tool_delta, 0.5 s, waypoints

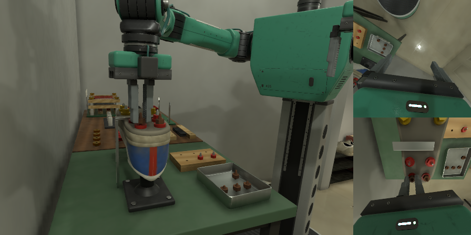R -68 93 428, 0 100 -1, 87 0 50, 15. L 348 -9 399, 1 100 0, 69 0 -72, 110. Camera 286, 1 21 98, 100 -4 0

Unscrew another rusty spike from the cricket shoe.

R500500501500500424485 L500500500500499500500
